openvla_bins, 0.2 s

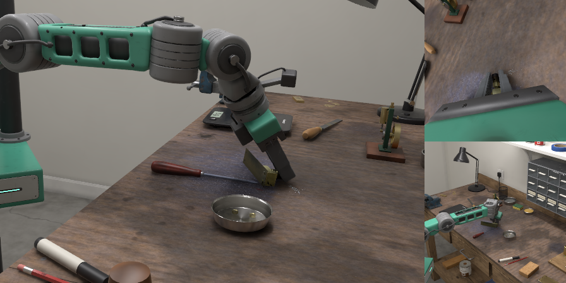R 133 52 895, 45 73 52, 25 46 -85, 20. Camera 338, 6 -95 -31

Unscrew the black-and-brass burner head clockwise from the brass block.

128 127 129 106 125 120 4
